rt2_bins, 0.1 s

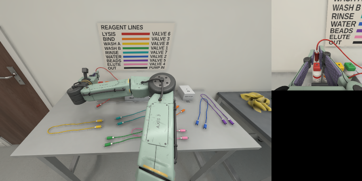R 815 331 1062, 99 13 -10, 13 -99 -1, 13. Base. Head 6 36. Camera 243 9 1364, 81 8 -58, 10 -100 0

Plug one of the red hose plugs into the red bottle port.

0 135 129 127 128 128 128 255 128 128 128 128 128
